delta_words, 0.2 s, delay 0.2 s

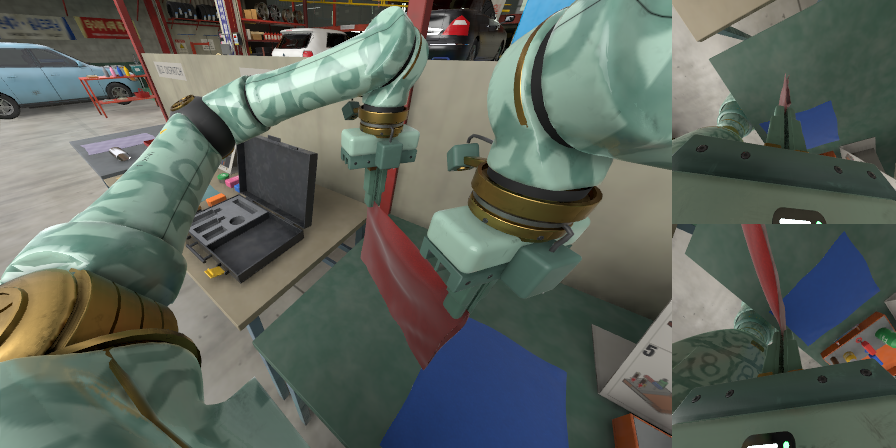R 136 220 141, 0 100 0, 96 -1 29, 3. L 67 216 353, 0 100 0, 96 0 27, 3. Base. Head 40 38. Camera 564, 0 61 79, 100 0 0

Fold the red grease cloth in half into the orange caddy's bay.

R left 3 up 12 near 6 tipnear 1 cw 3 open 2 L right 7 up 11 near 2 cw 2 open 2
